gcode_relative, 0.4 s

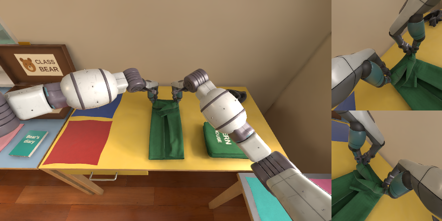R 817 -66 845, 5 1 -100, 93 37 6, 0, tips 21 46 154, 32 64 155, 5 62 155. L 816 76 846, 5 -3 -100, -93 37 -6, 0, tips 21 -47 154, 31 -64 156, 5 -60 154. Base. Head 0 48. Camera 203 0 1423, 67 0 -74, 0 -100 0

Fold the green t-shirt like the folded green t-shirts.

T1 G91 G1 X-52.5 Y-0.9 Z11.8 A0.6 B-0.6 C-0.1 S0.0
T2 G91 G1 X-52.8 Y-0.9 Z11.4 A-0.1 B-0.9 C0.1 S0.0
